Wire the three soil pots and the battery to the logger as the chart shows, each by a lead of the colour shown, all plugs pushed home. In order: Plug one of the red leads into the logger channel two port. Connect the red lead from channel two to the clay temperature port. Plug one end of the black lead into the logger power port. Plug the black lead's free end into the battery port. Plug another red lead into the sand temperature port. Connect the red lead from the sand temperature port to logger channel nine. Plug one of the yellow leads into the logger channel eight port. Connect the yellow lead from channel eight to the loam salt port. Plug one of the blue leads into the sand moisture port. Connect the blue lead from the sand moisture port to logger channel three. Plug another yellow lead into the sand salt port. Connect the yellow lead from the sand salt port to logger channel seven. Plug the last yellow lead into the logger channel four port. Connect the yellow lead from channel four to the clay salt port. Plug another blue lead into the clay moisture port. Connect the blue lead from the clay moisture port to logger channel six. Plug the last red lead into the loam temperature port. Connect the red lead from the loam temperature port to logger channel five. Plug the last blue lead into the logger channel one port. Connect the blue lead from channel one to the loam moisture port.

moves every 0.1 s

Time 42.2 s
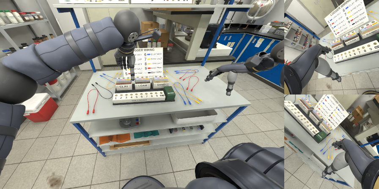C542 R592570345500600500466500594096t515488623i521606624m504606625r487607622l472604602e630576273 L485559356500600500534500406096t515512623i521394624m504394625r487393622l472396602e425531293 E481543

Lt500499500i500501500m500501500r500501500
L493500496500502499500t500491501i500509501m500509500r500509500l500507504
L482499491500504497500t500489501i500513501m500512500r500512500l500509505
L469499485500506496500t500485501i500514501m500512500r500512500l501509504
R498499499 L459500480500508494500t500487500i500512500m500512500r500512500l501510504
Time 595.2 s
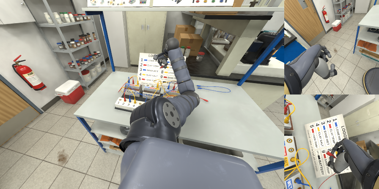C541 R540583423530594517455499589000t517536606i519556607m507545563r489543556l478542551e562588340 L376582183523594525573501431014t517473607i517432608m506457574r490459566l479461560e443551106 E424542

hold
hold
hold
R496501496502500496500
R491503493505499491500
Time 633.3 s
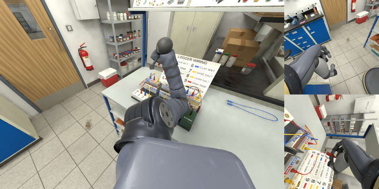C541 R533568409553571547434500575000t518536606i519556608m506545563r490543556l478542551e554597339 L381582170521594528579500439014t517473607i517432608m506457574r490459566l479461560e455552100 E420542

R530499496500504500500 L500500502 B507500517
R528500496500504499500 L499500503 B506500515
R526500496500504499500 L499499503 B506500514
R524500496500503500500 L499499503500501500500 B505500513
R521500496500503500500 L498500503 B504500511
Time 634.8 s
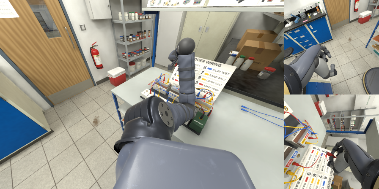C541 R559568405558571541443500582000t518536606i519556608m506545563r490543556l478542551e559600331 L379582176522594527577500436014t517473607i517432608m506457574r490459566l479461560e451551102 E420542

R501500500 L499500501 B503500497
L500500501 B504500496
R502500500 L500500501 B504500496
R501500500500499500500 B505500496
B506500496
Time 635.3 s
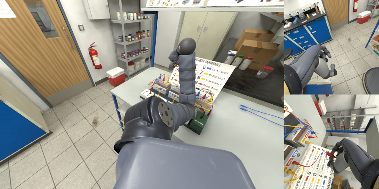C541 R560568405557571541442500581000t518536606i519556608m506545563r490543556l478542551e559600331 L379582176522594527577500436014t517473607i517432608m506457574r490459566l479461560e451551102 E420542

R501500500 L499500501 B506500495
R501500500500499500500 B507500494
R502500500 L500500501 B507500494
R501500501500499500500 L500500501 B508500494
R501499501500498500500 B508500493
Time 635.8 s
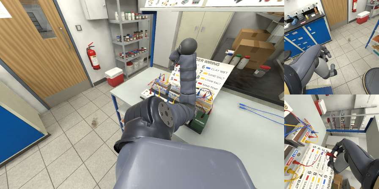C541 R561568405557571542440500580000t518536606i519556608m506545563r490543556l478542551e559600331 L379582177522594527577500436014t517473607i517432608m506457574r490459566l479461560e451551102 E420542

L499500501500501500500 B509500493
R501500500500499500500 B509500493
R501500500500499500500 B510500492
R502500500500499500500 L500500501 B511500491
R502500501500498500500 B511500491
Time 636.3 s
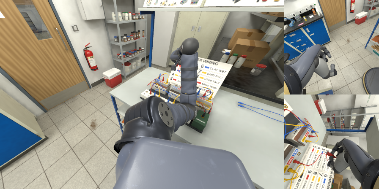C541 R561568405556571543438500579000t518536606i519556608m506545563r490543556l478542551e560600331 L378582177522594526576500435014t517473607i517432608m506457574r490459566l479461560e450551103 E420542

L499500501 B511500491
R501500501501498500500 B512500491
L500500501 B512500490
R501500500500498500500 B512500489
L500500501 B513500489
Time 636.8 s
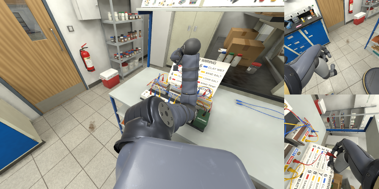C541 R562568406554571546436500577000t518536606i519556608m506545563r490543556l478542551e560600330 L378582177522594526576500435014t517473607i517432608m506457574r490459566l479461560e450551103 E420542

R501500501500498500500 B514500489
R501500501500498500500 L499500501 B514500489
R501500501500498500500 B514500489
R501499501500497500500 B514500488
R501499501 L500499501500501500500 B514500488
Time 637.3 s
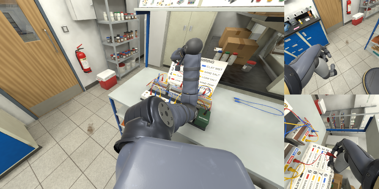C541 R562568406552571548433500574000t518536606i519556608m506545563r490543556l478542551e560600330 L378582178522594526576500435014t517473607i517432608m506457574r490459566l479461560e449551103 E420542

R501500501500498500500 B515500487
R501500501500497500500 B516500487
L499501501 B516500487
R500500501500498500500 B516500487
R501500501500497500500 B516500487
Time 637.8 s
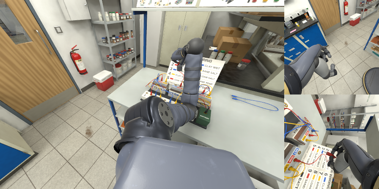C541 R563568407550571550429500571000t518536606i519556608m506545563r490543556l478542551e560600330 L378582178522594526575500434014t517473607i517432608m506457574r490459566l479461560e450551103 E420542

R501500501500497500500 B516500487
R501500502500497500500 B516500486
L500500501 B516500486
R500500501500498500500 B517500486
R500500501500497500500 B517500486
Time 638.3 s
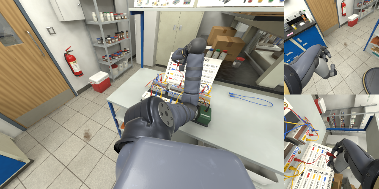C541 R563568408547571553426500567000t518536606i519556608m506545563r490543556l478542551e560599330 L378582178522594526576500434014t517473607i517432608m506457574r490459566l479461560e450551103 E420542

R500500501500497500500 B517500486
R501500501500497500500 B517500486
R501500501500497500500 B517500486
R500500501500497500500 B517500485
R500500502500498500500 B517500485
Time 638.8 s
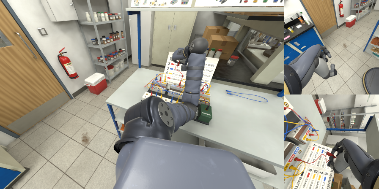C541 R563568408544571555422500563000t518536606i519556608m506545563r490543556l478542551e560599330 L378582178522594526575500434014t517473607i517432608m506457574r490459566l479461560e448551104 E420542

R500500502500498500500 B518500486
R500499501500497500500 B518500486
R499499501500497500500 B517500486
R500500501500497500500 B517500486
R501501501500497500500 B517500486
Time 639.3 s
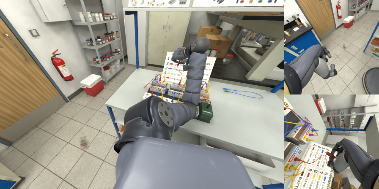C541 R563568409541571558419500558000t518536606i519556608m506545563r490543556l478542551e561598331 L378582178522594526576500434014t517473607i517432608m506457574r490459566l479461560e450551103 E420542

R501500501500497500500 B517500485
R500500501500498500500 L499500501 B517500486
R499500502500498500500 B517500486
R499500502500497500500 L500500499 B516500486
R500500501500497500500t502516493i504482485 B516500486
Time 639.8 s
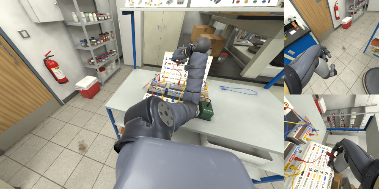C541 R562568410538571560416500554000t518536606i519555608m506545563r490543556l478542551e561598331 L378582178522594526576500434014t517473607i517432608m506457574r490459566l479461560e450551103 E420542

R500500501500497500500 B516500487
R499500501500497500500 B516500487
R499500502500497500500 L500500500 B516500487
R499499502500498500500 B516500487
R499499501500498500500 B515500487
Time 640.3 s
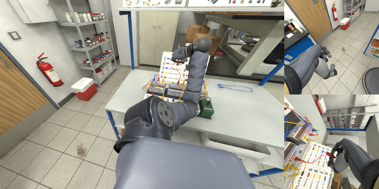C541 R562568411535571561413500550000t518535606i519555608m506545563r490543556l478542551e561597331 L378582178522594526576500434014t517473607i517432608m506457574r490459566l479461560e450551103 E420542

R500500501500497500500 B515500488
R500500501 L501500499 B515500488
R498500501500498500500 B514500488
R498500501500497500500 L500500499 B514500488
R500500501500497500500 B514500489
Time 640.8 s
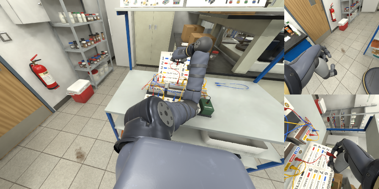C541 R561568412532571563411500545000t518535606i519555608m506545563r490543556l478542551e561597332 L378582178522594526575500434014t517473607i517432608m506457574r490459566l479461560e450551103 E420542

R499500502500498500500 B513500489
R499500502500498500500 L500500499 B513500490
R499500501500498500500 L501500499 B513500490
R499500501500498500500 L501500499500499500500 B512500490
R499500501500498500500 B511500490
